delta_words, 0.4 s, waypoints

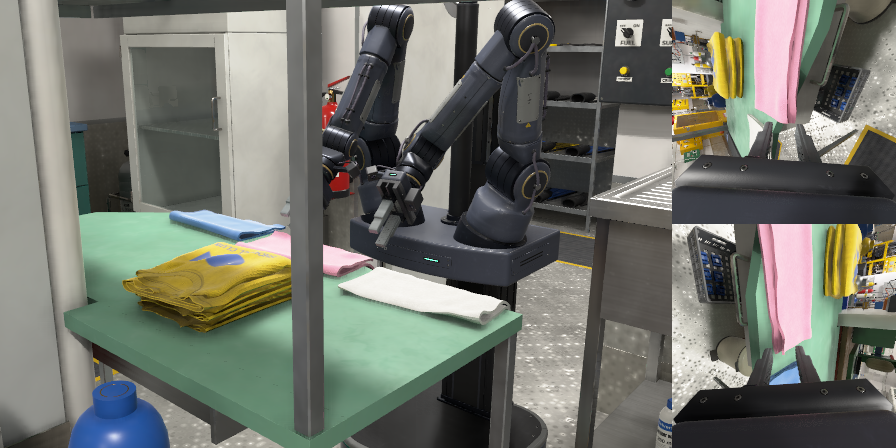R -96 362 1424, -46 62 -64, -36 -79 -50, 32. L 84 363 1298, -45 62 -65, 36 79 50, 32. Base. Camera 1267, 0 26 97, 100 0 0

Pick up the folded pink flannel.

R right 13 up 15 away 21 tipaway 10 cw 2 tipright 7 L right 12 up 15 away 11 tipaway 10 cw 2 tipright 7 B500500500
